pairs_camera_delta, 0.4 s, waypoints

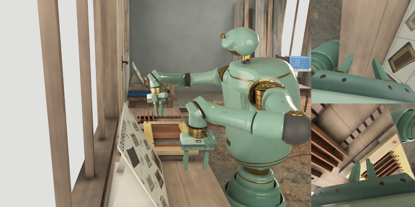R 22 61 1552, 12 99 7, 91 -8 -41, 18. L 140 222 962, -2 96 27, -100 0 -7, 56. Base. Camera 553, 2 -96 -27

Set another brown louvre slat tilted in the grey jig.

R: position x=-35 y=-29 z=+128 rotation rx=+9.7 ry=-27.6 rz=+3.0 | L: position x=+0 y=+0 z=+0 rotation rx=+0.0 ry=+0.0 rz=+0.1 | base forward=+0 left=+0 turn_left=+0.0
